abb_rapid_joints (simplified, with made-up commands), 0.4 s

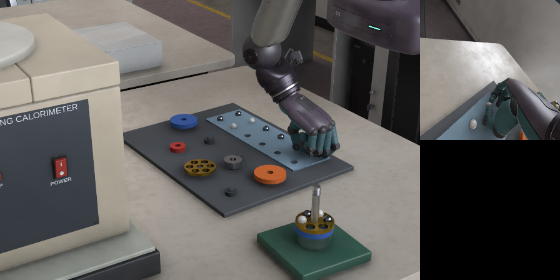R joints -30 66 -27 118 -97 -61 -6, 310 116 10, 0 0 -100, -49 87 0, 2, tips 18 34 106, 19 58 107, 6 43 71, -10 40 64, -21 39 57. Torso joints 727. Base. Camera 1063 1104 631, -42 -80 -43, -88 47 -1
MoveAbsJ [-30.2,65.7,-26.8,117.6,-96.9,-61.1,-6.1], v10, fine, tool0;
g_MoveTo 1.7;
Set_thumb [18.0,33.9,105.6];
Set_index [18.6,58.0,107.3];
Set_middle [6.2,43.2,71.2];
Set_ring [-9.6,39.8,63.6];
Set_little [-21.3,39.4,57.0];
Set_torso [726.7];
Set_base [0.0,0.0,0.0];

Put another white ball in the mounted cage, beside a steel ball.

MoveAbsJ [-30.9,64.5,-27.5,118.3,-97.4,-61.6,-5.6], v20, fine, tool0;
g_MoveTo 0.0;
Set_thumb [17.9,38.6,103.6];
Set_index [19.8,51.8,105.2];
Set_middle [6.2,43.4,66.5];
Set_ring [-9.6,40.0,58.9];
Set_little [-20.2,40.6,54.2];
Set_base [-0.1,-0.2,0.0];
